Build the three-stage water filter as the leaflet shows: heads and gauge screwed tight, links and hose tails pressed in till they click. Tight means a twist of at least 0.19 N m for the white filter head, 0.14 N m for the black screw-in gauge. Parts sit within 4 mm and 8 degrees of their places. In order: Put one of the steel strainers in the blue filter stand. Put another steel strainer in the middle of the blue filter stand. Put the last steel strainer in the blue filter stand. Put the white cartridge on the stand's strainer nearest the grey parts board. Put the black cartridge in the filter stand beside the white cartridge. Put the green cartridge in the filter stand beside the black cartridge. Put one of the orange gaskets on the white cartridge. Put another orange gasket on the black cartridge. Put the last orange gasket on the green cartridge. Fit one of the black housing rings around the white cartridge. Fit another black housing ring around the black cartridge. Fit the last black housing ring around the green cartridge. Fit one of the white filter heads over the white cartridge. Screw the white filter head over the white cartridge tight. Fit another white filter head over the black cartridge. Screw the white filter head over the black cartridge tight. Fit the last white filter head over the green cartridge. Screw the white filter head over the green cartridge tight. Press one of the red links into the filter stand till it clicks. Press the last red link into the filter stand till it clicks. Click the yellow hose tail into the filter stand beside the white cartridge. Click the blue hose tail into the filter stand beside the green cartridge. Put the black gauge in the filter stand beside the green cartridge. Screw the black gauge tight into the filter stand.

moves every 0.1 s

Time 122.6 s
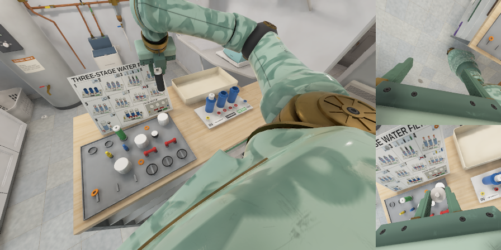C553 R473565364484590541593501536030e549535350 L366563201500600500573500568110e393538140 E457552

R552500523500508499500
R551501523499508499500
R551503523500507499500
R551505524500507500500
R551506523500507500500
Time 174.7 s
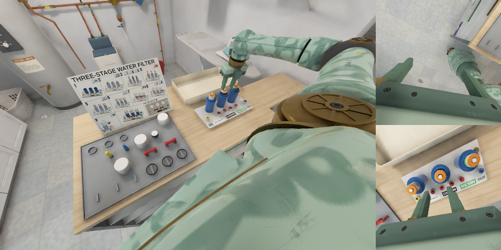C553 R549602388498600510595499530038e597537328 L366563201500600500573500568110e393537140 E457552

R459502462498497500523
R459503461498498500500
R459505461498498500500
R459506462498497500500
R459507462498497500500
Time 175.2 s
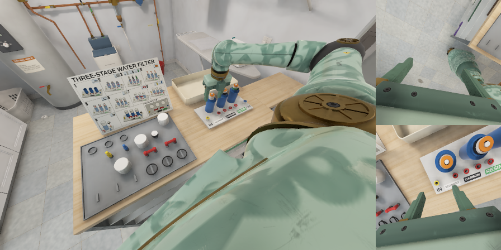C553 R528604369498600508594499535061e593539331 L366563201500600500573500568110e393537140 E457552

R459508461498497500500
R460508461498497500500
R461508461498497500500e473506518
R462509462498497500500
R461509462498497501500
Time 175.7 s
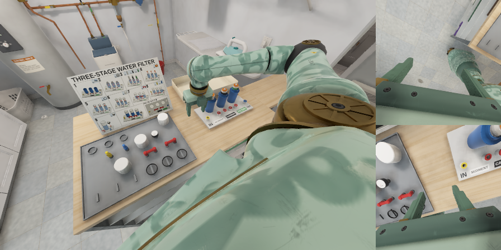C553 R507609349499600505592499539061e580542340 L366563201500600500573500568110e393537140 E457552

R462510460498497500500
R463511460498497500500
R463511460
R464512460498498500500
R464513460498497500500
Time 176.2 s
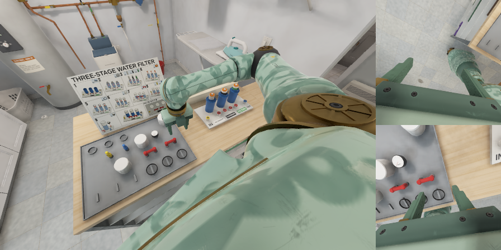C553 R487615328500600503590499543061e558549348 L366563201500600500573500568110e393537140 E457552

R464514461498497500500
R465515461499497500500
R466516460499497501500
R467518460498497501500
R467520461498497500500
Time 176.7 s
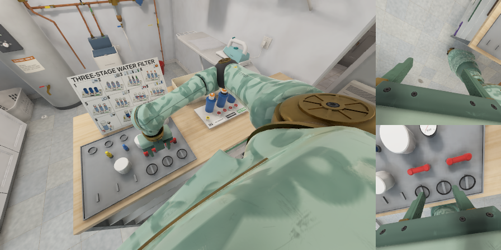C553 R468624307500600501588500548061e530557347 L366563201500600500573500568110e393537140 E457552

R470523463
R477525472
R485524481499499501500
R493516491
hold
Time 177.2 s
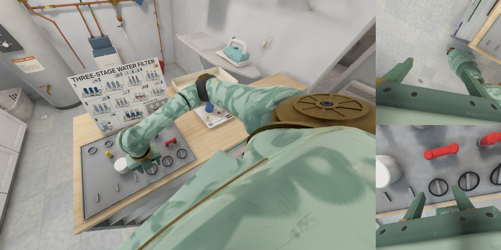C553 R459635297500600500587500550061e515566340 L366563201500600500573500568110e393537140 E457552

hold
hold
R500510500
R500519499
R500517499
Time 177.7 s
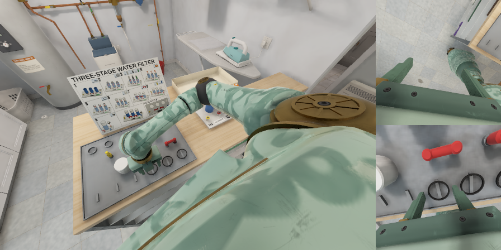C553 R459640296500600500587500550061e516569339 L366563201500600500573500568110e393537140 E457552

R500509500
hold
hold
hold
hold
R500499500500500500496
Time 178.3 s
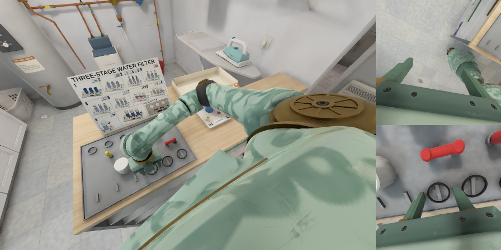C553 R459641297500600500587500550061e516570338 L366563201500600500573500568110e393537140 E457552

hold
R500499500500500500496
hold
R500500500500500500496
hold
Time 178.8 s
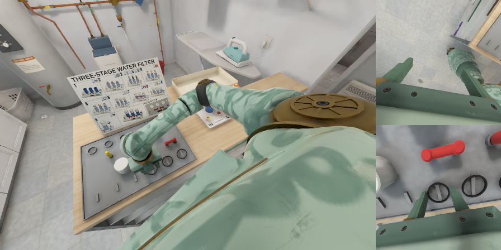C553 R459641297500600500586500550049e516570338 L366563201500600500573500568110e393537140 E457552

R501500499500500500496
hold
R501499500500500500496
hold
R500500500500500500496
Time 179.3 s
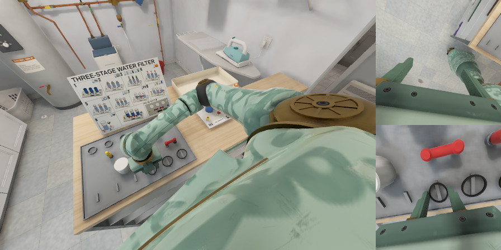C553 R459641297500600500587500550038e516570338 L366563201500600500573500568110e393537140 E457552

hold
R500500500500500500496
hold
R500499500500500500496
hold
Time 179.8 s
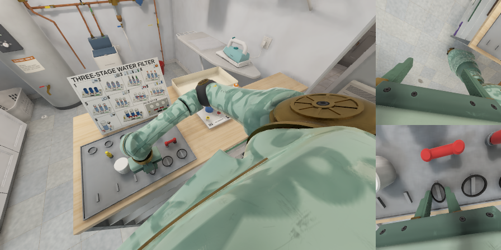C553 R459641297500600500586500550030e516570338 L366563201500600500573500568110e393537140 E457552

R500500500500500500496
hold
R500500500500500500496
hold
R501500500500500500496
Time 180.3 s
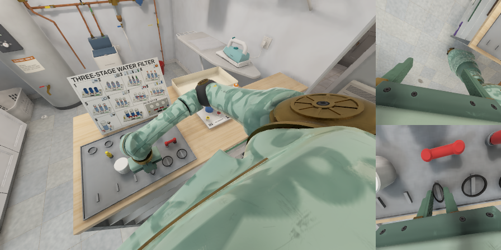C553 R459641297500600500586500550023e516570338 L366563201500600500573500568110e393537140 E457552

hold
R500500500500500500496
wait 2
R500494500
R501487501
R505477507
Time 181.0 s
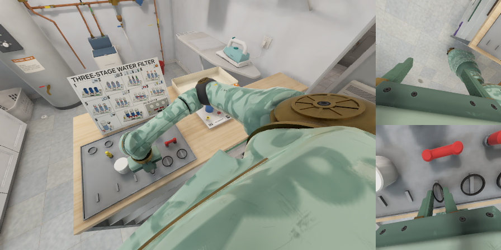C553 R459639297500600500587500550022e516568339 L366563201500600500573500568110e393537140 E457552

R510470515
R517468526501500500500
R522470534
R525473539
R527475541
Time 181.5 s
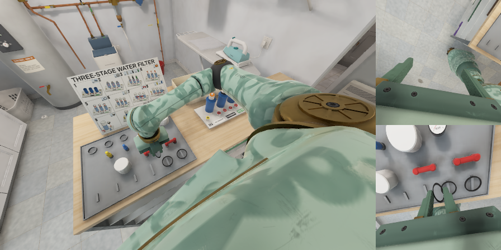C553 R468623311499600500587501550022e529556347 L366563201500600500573500568110e393537140 E457552

R528478541
R529479542
R530481542
R531482542
R531483541
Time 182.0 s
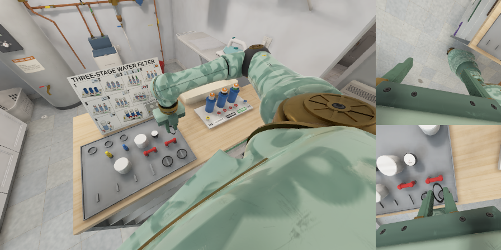C553 R483612332499600499587501550022e553547349 L366563201500600500573500568110e393537140 E457552

R532483541501500499500
R532485541
R533486541
R534487541
R535488540
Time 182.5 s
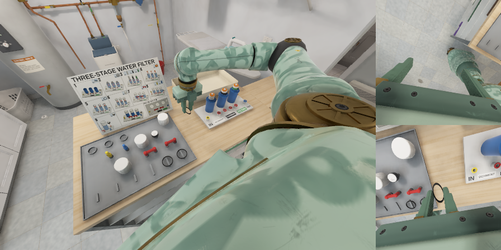C553 R500604353500600499587501550022e572542344 L366563201500600500573500568110e393537140 E457552

R535489539
R535491539
R536493539
R537495539
R538500538
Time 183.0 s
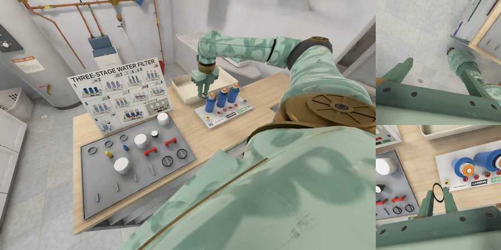C553 R519600374500600499587501550022e582540339 L366563201500600500573500568110e393537140 E457552

R536505536
R529513528
R519518518
R509513508
R503505502
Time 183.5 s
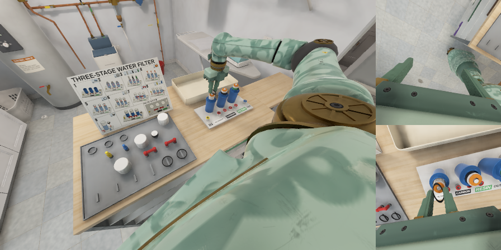C553 R532606386500600499587501550022e585541338 L366563200500600500573500568110e393537140 E457552

R500500500501500500500
hold
hold
R495503498500500499509
R491507497499500498500
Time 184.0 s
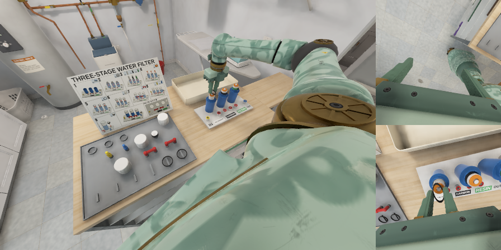C553 R532606386500600500587500550022e584541338 L366563201500600500573500568110e393537140 E457552

R493510497499500498500
R498510499
R500506500500500500509
R500503499500500500500
R500499500
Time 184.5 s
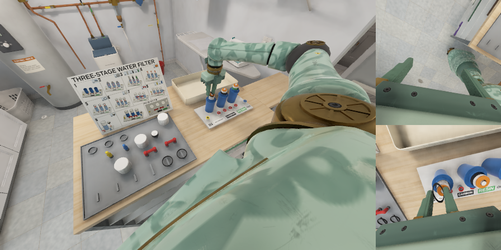C553 R530609386502600499587498550023e582542339 L366563201500600500573500568110e393537140 E457552

R502494501
R510494506
R516497508
R513504506
R505508503
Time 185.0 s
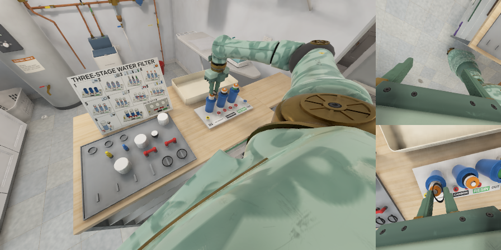C553 R535608388502600499587499550023e584542338 L366563201500600500573500568110e393537140 E457552

R500506501
hold
R501498500
R500494499
R496493497
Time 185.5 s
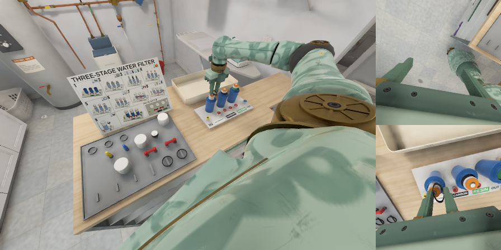C553 R535608388502600499587499550023e584542338 L366563200500600500573500568110e393537140 E457552

R492494495
R493497496
hold
hold
hold
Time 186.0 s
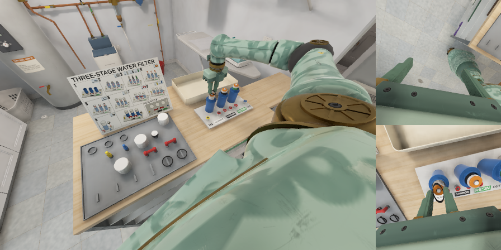C553 R532607387502600499587499550023e583542338 L366563201500600500573500568110e393537140 E457552

R501502500500500498500
R502505500500500497500
R501507500
R501507500500500499500
hold
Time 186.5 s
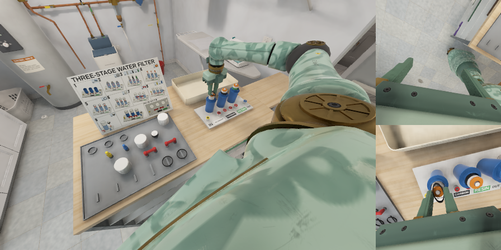C553 R533610387505600499587496550023e582542339 L366563201500600500573500568110e393537140 E457552

R500501499
R500500499500500500509
R500500500500500500509
R500500500500500500509
R500500500500500500509
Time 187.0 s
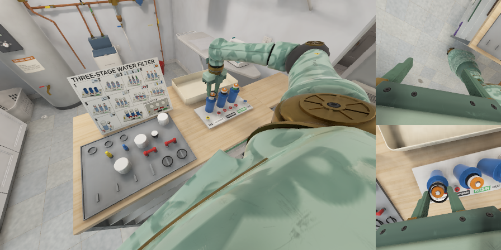C553 R533610387506600499587496550040e582543339 L366563201500600500573500568110e393537140 E457552

R500500500500500500509
R500499500500500500509
R500499499500500500509
R500499499500500500509
R501500500
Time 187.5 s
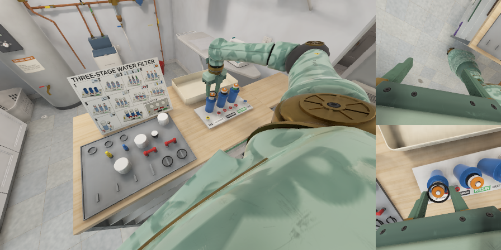C553 R533610387506600499587496550048e582543339 L366563201500600500573500568110e393537140 E457552

R501501500500500500506
R500505500500500501500
R500510500500500502500
R500512500500500502506
R500511500
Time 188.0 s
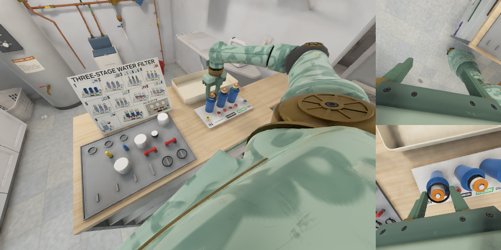C553 R533614387504600499587497550049e582543339 L366563201500600500573500568110e393537140 E457552

R500509500
R500507500
hold
hold
hold
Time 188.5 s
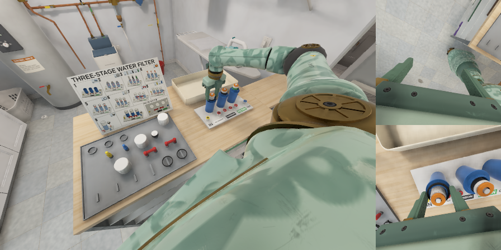C553 R533617387503600499587498550049e581544339 L366563201500600500573500568110e393537140 E457552

R500503499
R500507500
R500506500
hold
hold
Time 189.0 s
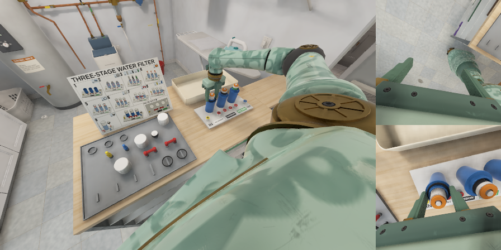C553 R533619387503600499587498550049e581545339 L366563201500600500573500568110e393537140 E457552

R500500499500500500510
R500500500500500500508
hold
hold
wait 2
R501491500
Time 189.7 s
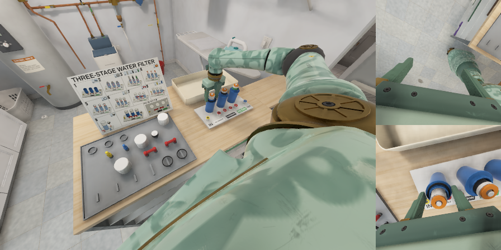C553 R533619387503600499587498550057e581545340 L366563201500600500573500568110e393537140 E457552

R501483500
R501481499
R500482498
R494476494
R488469487
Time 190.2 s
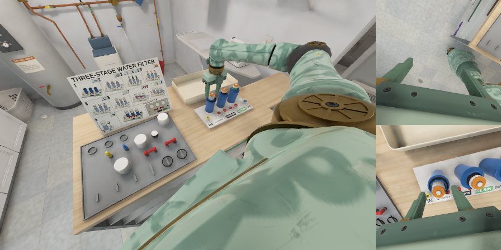C553 R532609386503600499587498550057e583542339 L366563201500600500573500568110e393537140 E457552

R478473475
R470483463
R465495457
R464503455499500501504e490499506
R465509454
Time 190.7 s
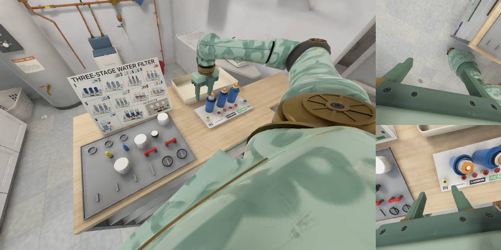C553 R517602368503600499587498550061e581541340 L366563201500600500573500568110e393537140 E457552

R466512454
R467516454499500501500
R468517455
R469518455
R470519454500500501500
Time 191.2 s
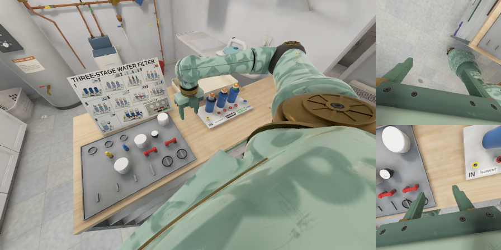C553 R499610345503600499587498550061e569545345 L366563201500600500573500568110e393537140 E457552

R471520454500500502500
R471521455
R472522455
R473523455499500501500
R474525456
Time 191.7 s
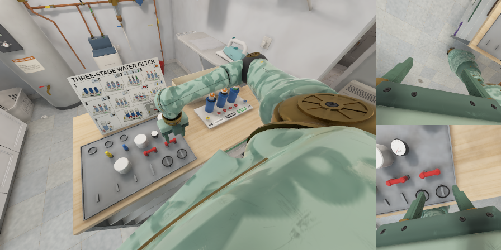C553 R485620324501600500587499550061e549554348 L366563201500600500573500568110e393537140 E457552

R476527458
R481527465
R487524475
R494515487500500501500
R498505496
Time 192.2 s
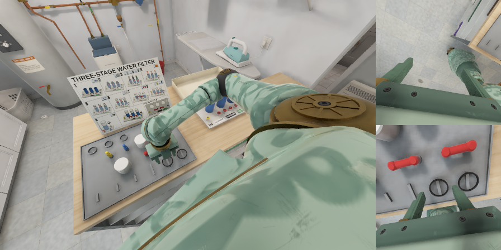C553 R475634306501600500587499550061e534565345 L366563201500600500573500568110e393537140 E457552

hold
R500499500
R500501500
R501511500500499501500
R502520499
